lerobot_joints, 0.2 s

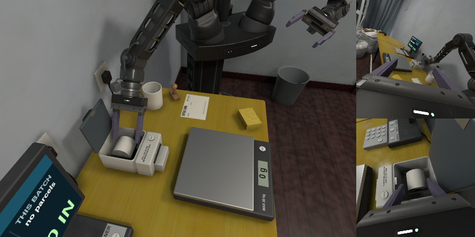R joints 4 45 -67 108 -68 -35 -109, 435 -654 68, 50 -37 -79, -58 -81 2, 70. L joints 36 14 19 138 77 66 43, 421 40 293, 30 -95 -7, -90 -30 31, 110. Torso joints 533. Camera 934 -668 645, -64 27 -72, 40 92 -1
{"right_j1.pos": 4.1, "right_j2.pos": 44.8, "right_j3.pos": -67.3, "right_j4.pos": 108.0, "right_j5.pos": -68.1, "right_j6.pos": -34.6, "right_j7.pos": -108.5, "right_grip.pos": 63, "left_j1.pos": 36.4, "left_j2.pos": 13.9, "left_j3.pos": 19.1, "left_j4.pos": 138.4, "left_j5.pos": 76.9, "left_j6.pos": 65.5, "left_j7.pos": 43.1, "left_grip.pos": 100, "t1.pos": 532.8}

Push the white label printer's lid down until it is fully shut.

{"right_j1.pos": -4.4, "right_j2.pos": 37.4, "right_j3.pos": -73.9, "right_j4.pos": 115.8, "right_j5.pos": -69.6, "right_j6.pos": -32.0, "right_j7.pos": -110.8, "right_grip.pos": 27, "left_j1.pos": 36.4, "left_j2.pos": 14.0, "left_j3.pos": 19.0, "left_j4.pos": 138.4, "left_j5.pos": 76.9, "left_j6.pos": 65.5, "left_j7.pos": 43.1, "left_grip.pos": 100, "t1.pos": 533.3}
